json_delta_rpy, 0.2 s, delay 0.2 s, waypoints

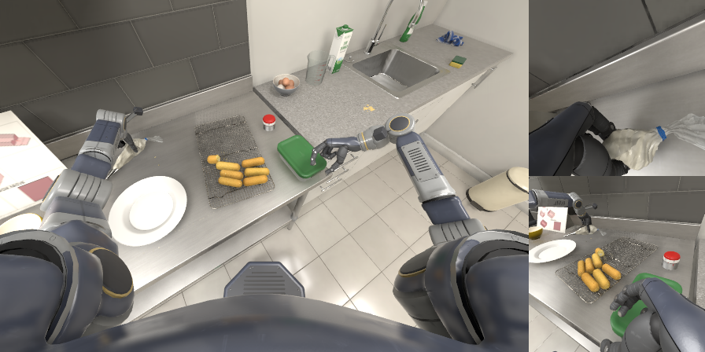R 454 -192 137, -45 46 -77, 71 71 0, 40, tips 15 19 125, 24 74 126, 6 74 125, -10 40 66, -22 39 59. L 626 585 32, 0 0 -100, -48 -87 0, 6, tips 14 -27 125, 24 -48 125, 7 -48 126, -10 -42 60, -21 -40 55. Base. Head 0 58. Camera 103 0 640, 53 0 -85, 0 -100 0

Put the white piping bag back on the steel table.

{"right": {"position": {"x": -0.5, "y": -0.5, "z": 0.1}, "rotation": {"roll": -0.1, "pitch": 0.0, "yaw": 0.2}, "thumb": {"thumb_x": 0.1, "thumb_y": 0.1, "thumb_z": 0.0}, "index": {"index_x": 0.0, "index_y": -0.6, "index_z": 0.0}, "middle": {"middle_x": 0.0, "middle_y": 0.1, "middle_z": 0.0}, "ring": {"ring_x": -0.1, "ring_y": 0.1, "ring_z": -0.8}, "little": {"little_x": 0.2, "little_y": 0.0, "little_z": 0.0}}, "left": {"position": {"x": -0.7, "y": -0.1, "z": -5.0}, "rotation": {"roll": 0.0, "pitch": 0.1, "yaw": 0.0}, "grip": 0.00, "thumb": {"thumb_x": 1.4, "thumb_y": -7.5, "thumb_z": -2.2}, "index": {"index_x": -0.9, "index_y": 3.0, "index_z": -0.7}, "middle": {"middle_x": -0.6, "middle_y": 3.8, "middle_z": -1.8}, "ring": {"ring_x": -0.1, "ring_y": 0.0, "ring_z": -0.2}, "little": {"little_x": 0.4, "little_y": 0.0, "little_z": 0.2}}, "base": {"forward": -0.2, "left": -0.2, "turn_left": 0.0}, "head": {"pan": 0.0, "tilt": -0.2}}
